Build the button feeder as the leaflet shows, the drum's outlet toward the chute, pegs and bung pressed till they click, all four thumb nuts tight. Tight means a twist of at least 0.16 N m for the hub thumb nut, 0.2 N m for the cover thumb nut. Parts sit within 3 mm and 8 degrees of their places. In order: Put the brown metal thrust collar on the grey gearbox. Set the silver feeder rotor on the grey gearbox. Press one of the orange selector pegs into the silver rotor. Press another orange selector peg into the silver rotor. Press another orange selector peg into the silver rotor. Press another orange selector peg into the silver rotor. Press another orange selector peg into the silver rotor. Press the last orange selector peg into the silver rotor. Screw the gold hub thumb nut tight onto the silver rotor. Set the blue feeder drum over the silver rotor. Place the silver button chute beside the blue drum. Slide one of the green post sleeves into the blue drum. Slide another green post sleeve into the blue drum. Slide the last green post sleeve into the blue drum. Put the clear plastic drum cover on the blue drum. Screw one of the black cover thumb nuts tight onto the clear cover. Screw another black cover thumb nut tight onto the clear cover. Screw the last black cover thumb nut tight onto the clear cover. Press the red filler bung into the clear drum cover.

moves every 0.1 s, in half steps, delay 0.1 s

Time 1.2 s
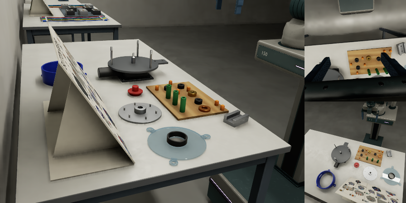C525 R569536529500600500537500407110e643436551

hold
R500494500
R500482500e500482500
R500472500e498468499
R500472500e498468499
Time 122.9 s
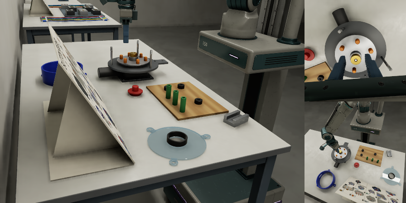C525 R471572549500600500479500598024e535460523

R441488499500414500500
R439494498500414500500
R439498498498414499500
R439502498499412497500
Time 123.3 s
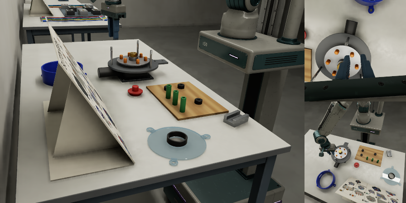C525 R458569548500600500424500565022e528463530

R439506498500412500500
R439506498500412500500
R439508498500412500500
R439512498498412499500
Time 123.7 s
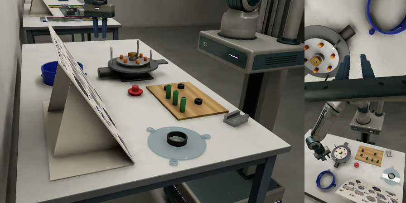C525 R445570548500600501400500503022e519469537

R439516498498414499500
R439518498500414500500
R441526499500414500500
R444534497500416500500
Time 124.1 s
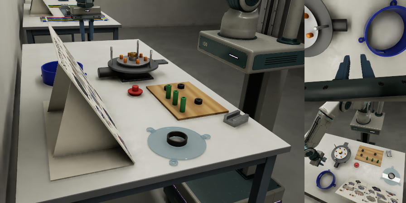C525 R431574547500600501419501441022e510480544

R446546498498422499500
R452554498498430499500
R466554499500450500500
R484546499499474502500
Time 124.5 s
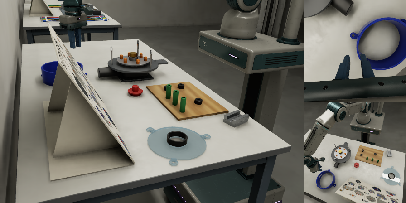C525 R421584547501600500462501407022e502496549

R494526498499490502500
R499508502
hold
hold
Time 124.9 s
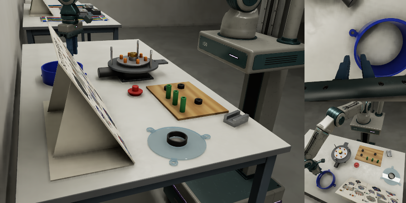C525 R419589547500600500470500405022e501498549

R501508498500506500500
R503516499500510500500
R503522499500510500500
R502526501499508502500
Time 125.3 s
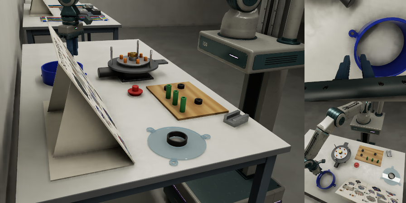C525 R419591547500600500465500406022e501500549

R500530500
R500532500
R500530500
R500526500
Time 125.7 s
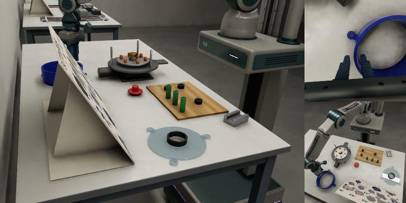C525 R419598547500600500463500407022e500503549

R500516500
hold
hold
R500498500500500500478
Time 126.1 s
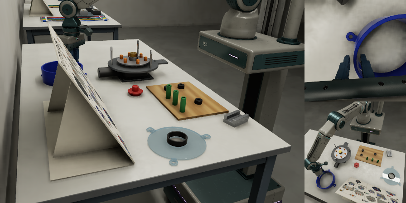C525 R419601547499600500463500407022e499505549

hold
hold
hold
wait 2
R504476499500502500500
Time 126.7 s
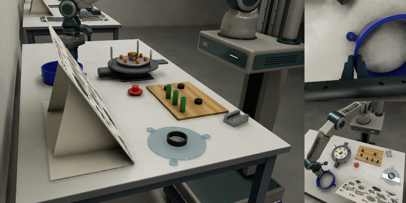C525 R419601547499600500463500407006e499505549

R511448500500508500500
R529416495500520500500
R553398495498536499500
R570392495497550501500
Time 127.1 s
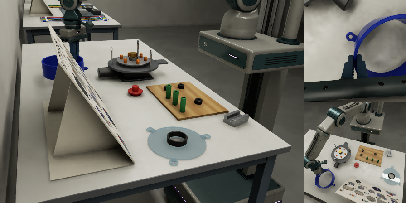C525 R424588547500600501452501412006e505489546

R584398495499558502500
R597408496499560502500
R603416496497560501500
R611426498498558499500
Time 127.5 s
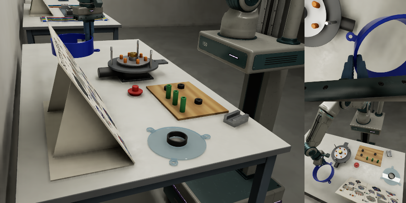C525 R443568546500600501420500440006e522463541

R618436501498556499500
R625450499499556502500
R629462501499554502500
R629478501500550500500
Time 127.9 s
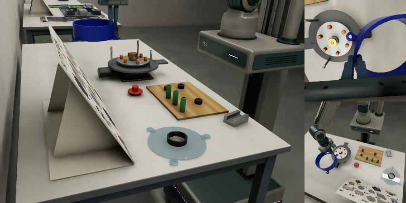C525 R469556546500600501402500479006e544446540

R626494502500548500500
R613518499499542502500
R594538499499532502500
R559546500500520500500
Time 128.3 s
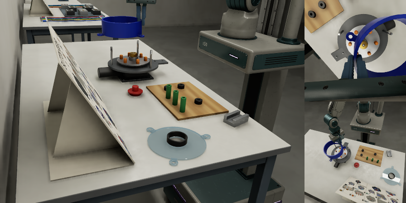C525 R495558546500600501401500513006e558438542

R530542500500510500500
R510524501
R504506501501502503500
hold
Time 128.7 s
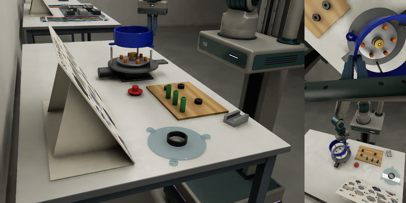C525 R501565546502600501402501520006e556439540

hold
R497498501501500504500
R497502501
R498506499498498506500
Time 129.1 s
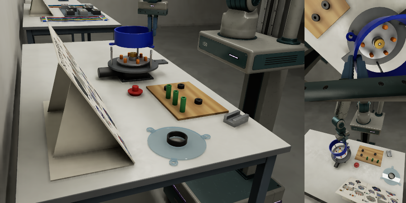C525 R501565546500600501402500521006e556439540

R498508499498498506500
R500506500
R501504498
R500504500
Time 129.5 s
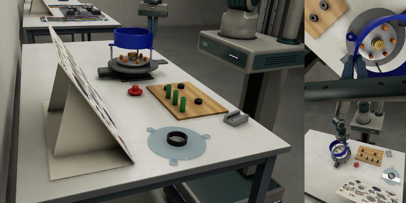C525 R501567546499600500402499520006e555440540

R499504502
R499506502
R500508500
R500508500
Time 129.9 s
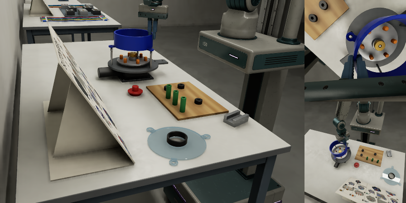C525 R501569546499600500402499520006e554441540

R500508500
R500508500
R500508500
R499508502
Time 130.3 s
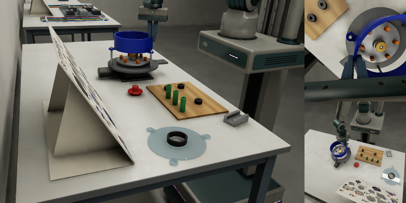C525 R501572546499600500402499520006e552442539

R499510502
R500510500
R497512501
R499514502
